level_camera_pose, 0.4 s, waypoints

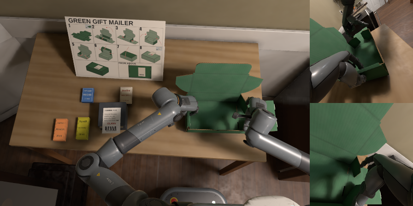R 376 1119 366, -2 100 -5, 35 5 94, 82, tips 12 -30 113, 28 92 125, 6 44 75, -13 40 67. L 125 1151 377, 1 100 -1, -97 1 -25, 0, tips 17 -36 123, 25 -59 124, 6 -45 63, -14 -43 56. Base. Camera 1213, -1 94 35, 100 2 0
R594780342498600495535505594082t500500500i500500500m500500500r500500500 L531788344501600499403501475000t500500500i500500500m500500500r500500500 B500500500

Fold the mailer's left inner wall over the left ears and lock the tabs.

R594778339498600495535505594082 L531788344501600500403501475000t503486496i499517493r500499499
